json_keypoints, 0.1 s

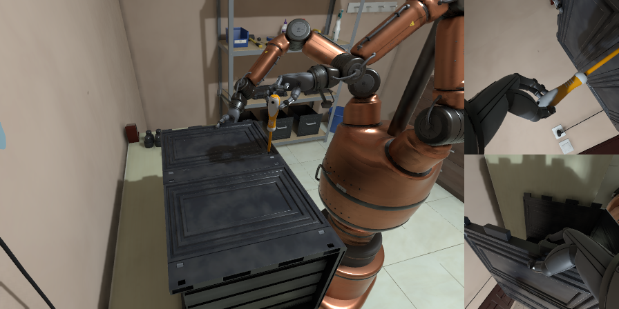R 610 -198 304, 71 70 0, 0 0 -100, 20, tips 13 20 105, 18 53 106, 3 53 105, -10 52 102. L 507 54 515, 76 52 -38, -59 80 -10, 23, tips 13 -20 105, 20 -55 105, 5 -56 105, -8 -36 47. Camera 776 612 788, -21 -78 -59, -97 26 1
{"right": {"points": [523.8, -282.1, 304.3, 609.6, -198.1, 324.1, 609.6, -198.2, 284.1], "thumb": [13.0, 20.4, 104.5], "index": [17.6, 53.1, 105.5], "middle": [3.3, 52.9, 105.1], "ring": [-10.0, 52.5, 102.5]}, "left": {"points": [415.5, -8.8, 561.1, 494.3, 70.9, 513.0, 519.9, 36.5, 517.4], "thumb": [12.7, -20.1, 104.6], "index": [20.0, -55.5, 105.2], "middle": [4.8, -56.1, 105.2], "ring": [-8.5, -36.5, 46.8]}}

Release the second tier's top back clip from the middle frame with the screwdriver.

{"right": {"points": [523.9, -282.3, 304.1, 609.7, -198.3, 322.3, 609.7, -198.4, 285.3], "thumb": [12.8, 18.6, 104.4], "index": [17.6, 47.1, 105.5], "middle": [3.3, 47.9, 105.1], "ring": [-10.0, 46.5, 102.5]}, "left": {"points": [407.9, -9.8, 557.9, 495.5, 61.9, 515.6, 510.9, 38.4, 517.2], "thumb": [15.5, -46.6, 95.7], "index": [18.1, -41.8, 100.5], "middle": [4.5, -43.3, 99.4], "ring": [-8.4, -36.5, 46.8]}}
